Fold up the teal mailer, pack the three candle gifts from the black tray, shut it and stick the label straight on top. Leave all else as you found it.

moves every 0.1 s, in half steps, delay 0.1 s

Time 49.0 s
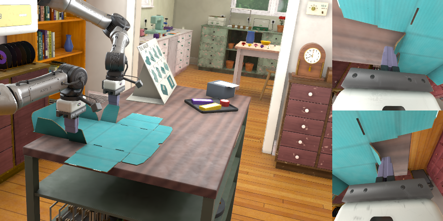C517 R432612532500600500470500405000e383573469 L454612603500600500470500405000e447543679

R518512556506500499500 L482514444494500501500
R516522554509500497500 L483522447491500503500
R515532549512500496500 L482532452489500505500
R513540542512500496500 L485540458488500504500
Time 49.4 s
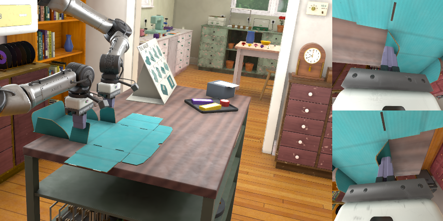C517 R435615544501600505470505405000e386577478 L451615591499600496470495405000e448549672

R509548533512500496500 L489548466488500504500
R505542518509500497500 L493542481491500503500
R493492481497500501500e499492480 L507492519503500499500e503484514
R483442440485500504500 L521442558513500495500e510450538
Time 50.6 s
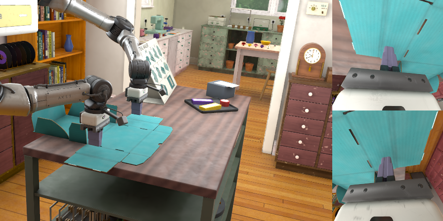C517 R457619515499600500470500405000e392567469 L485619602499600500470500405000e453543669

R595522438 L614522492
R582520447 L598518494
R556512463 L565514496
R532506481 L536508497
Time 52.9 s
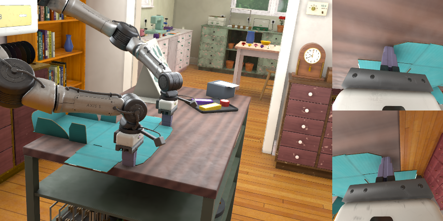C517 R481626504499600500469500405000e405562480 L510626598500600500470500405000e458547651

R501494506e502492494 L499492494
R501486506e501490491 L499486494
R503478507 L498478492
R502476508 L497476491
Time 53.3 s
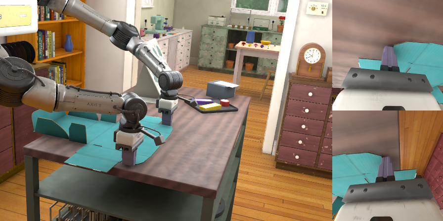C517 R481624504499600500470499405000e405561478 L510625597500600500470500405000e458546652

R502472511 L496474488
R504472515 L496472485
R506472516 L495472482
R504480515 L496480485
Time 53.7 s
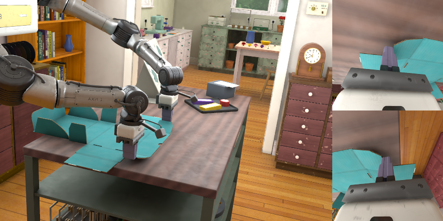C517 R481619505499600499469499405000e406559477 L510619596500600501470500405000e459543653

R499506497 L501506503
R492534480 L507534522
R490546479 L504546522e494514494
R495540489 L502540511e498510489
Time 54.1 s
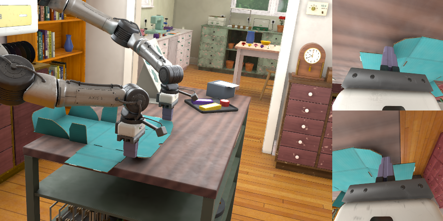C517 R480622503499600500470500405000e405561477 L510622598500600500470500405000e458545653

R502520504 L501520496
R504500512 L498498489
R504472515 L496472485
R508454520 L493454481
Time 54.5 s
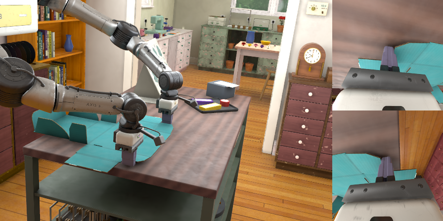C517 R481624505499600500469500405000e405561479 L510624597500600500470500405000e458545652

R511448529 L491448470
R513452538 L489452463
R513460545 L485460454
R516470552 L481470449
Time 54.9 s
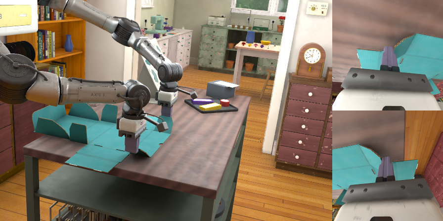C517 R483614510500600500470500405000e408558480 L508614591500600500470500405000e460541651

R518484556 L479486445
R518498556501500498500 L482498444
R518512556504500498500 L482512444496500502500
R516522552509500497500 L483522447491500503500
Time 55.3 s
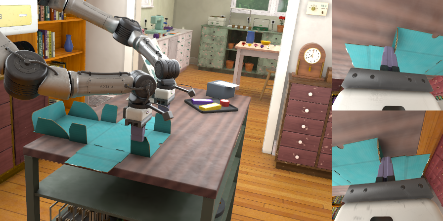C517 R487612523500600501470501405000e413558489 L504612578499600499470499405000e461543644

R515532549512500496500 L482534452488500504500e496518471
R511540544512500496500 L483540457488500504500
R509548533512500496500 L488548468488500504500
R505542518509500497500 L493540481491500503500
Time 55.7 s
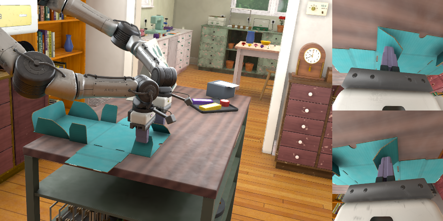C517 R489619531503600509470509405000e414560497 L501619570497600491470491405000e460548638

R494488484497500501500e497492479 L507482519503500499500
R485428451485498504500 L515414553516500494538
R486408438483486503500 L502388557517500492500
R485424447486470503540 L469404539513500495500
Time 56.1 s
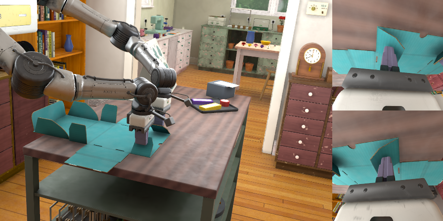C517 R488613527502600505471506404000e413557488 L502611575499600495470495405000e461541646

R484456467492454502540 L417446502508500498500
R493480486496442502540 L380480467e499496512
R498494496499436502540 L360496449
R502496501500434500540 L359498448
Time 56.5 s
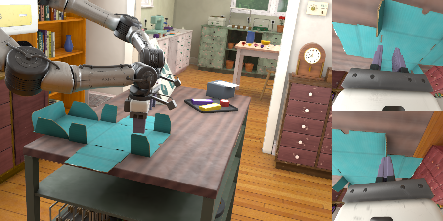C517 R486605521500600500507500400006e414553483 L484602573501600500470500405035e461539650

R501500503500434500540 L359498448
R501502503500436500540 L359500448
R502502501500436500540e508484496 L362498448
R501502503498436499540 L362498448
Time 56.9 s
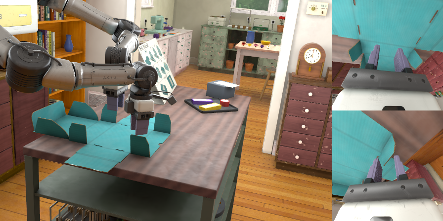C517 R486605521500600501552501415042e415550482 L454601562500600500470500405038e460547641

R501504503498434499536 L362498448e487536423
R499504504500436500500 L367502451
R502502504500442500500 L388518458
R503502502500450500500 L416532467
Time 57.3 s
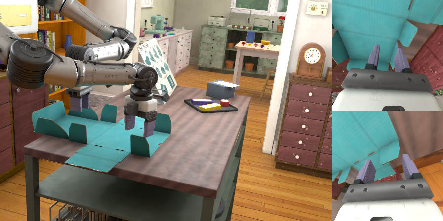C517 R486606522500600500588500452082e416548482 L423602550501600500470500405038e456555625

R502502504500464500500 L446530480
R501500503500480500500 L471516490
R502500501500490500500 L489506495
L497504498
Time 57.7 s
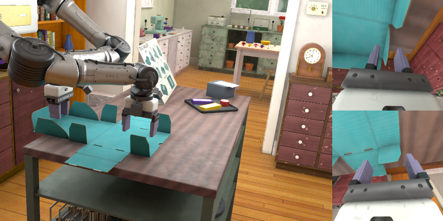C517 R487606522500600500595500470082e416548483 L415607547500600500470500405038e452560620

hold
hold
hold
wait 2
R502524501 L500528500
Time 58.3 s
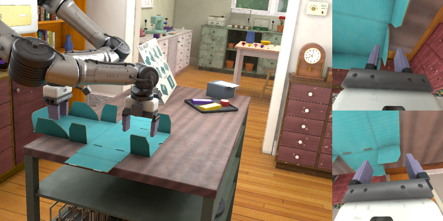C517 R487606522500600500595500470082e416548483 L415607546500600500470500405038e452560620

R503548502 L503556499500500500488
R501554503 L502568504e487520508
R500544500 L503560507500500500478e489514509
R498526499 L504542505
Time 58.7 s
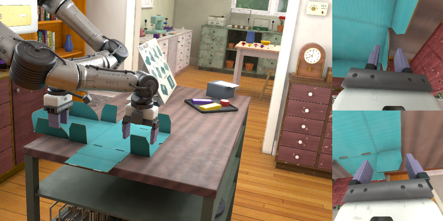C517 R487616523500600500595500470082e416551487 L416619547500600500470500405032e449564621

R493512503 L502526504
L501512503
hold
hold
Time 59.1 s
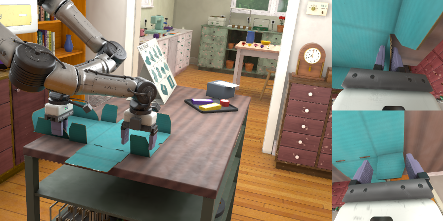C517 R486618523500600500595500470082e416552487 L416623548500600500470500405016e448565622

L500500500500500500484
R497500501
hold
hold
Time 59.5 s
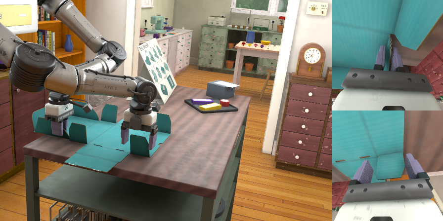C517 R486618523500600500595500470082e415552487 L416623548500600500470500405007e448565622

hold
hold
R497498501 L500500500496500502500
R492498502 L500500500488500504500
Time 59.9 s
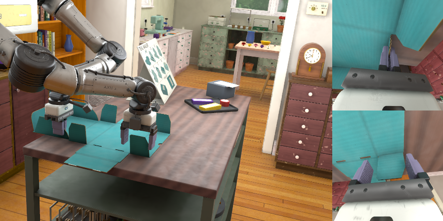C517 R485617523500600500595500470082e415552486 L416623547499600498470498405002e448565622

R488492504501500503500 L501500503481500507500
R484486506503500507500 L502500504474500509500
R480476508505500511500 L504500505469498510500
R473472508505500513500 L505502503464498510500
